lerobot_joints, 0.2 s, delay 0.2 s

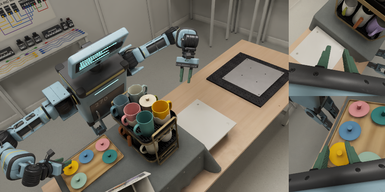R joints 99 92 -75 107 -45 103 -99, 296 -410 305, -37 60 -71, 86 51 -1, 40. L joints 143 70 -97 102 -57 80 -29, 477 309 453, 24 -52 -82, -91 -42 0, 31. Torso joints 449. Base. Camera 1081 -349 1237, -61 38 -69, 65 74 -16
{"right_j1.pos": 99.4, "right_j2.pos": 91.8, "right_j3.pos": -75.5, "right_j4.pos": 106.9, "right_j5.pos": -44.9, "right_j6.pos": 103.2, "right_j7.pos": -99.0, "right_grip.pos": 37, "left_j1.pos": 143.3, "left_j2.pos": 69.5, "left_j3.pos": -96.8, "left_j4.pos": 101.5, "left_j5.pos": -56.7, "left_j6.pos": 79.6, "left_j7.pos": -29.3, "left_grip.pos": 28, "t1.pos": 449.4, "forward.pos": 0.0, "left.pos": 0.0, "turn_left.pos": 0.0}

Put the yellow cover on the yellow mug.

{"right_j1.pos": 96.2, "right_j2.pos": 91.9, "right_j3.pos": -77.7, "right_j4.pos": 106.7, "right_j5.pos": -46.7, "right_j6.pos": 99.5, "right_j7.pos": -102.9, "right_grip.pos": 37, "left_j1.pos": 143.3, "left_j2.pos": 69.5, "left_j3.pos": -96.8, "left_j4.pos": 101.5, "left_j5.pos": -56.7, "left_j6.pos": 79.6, "left_j7.pos": -29.4, "left_grip.pos": 28, "t1.pos": 449.4, "forward.pos": -0.1, "left.pos": 0.1, "turn_left.pos": 0.0}
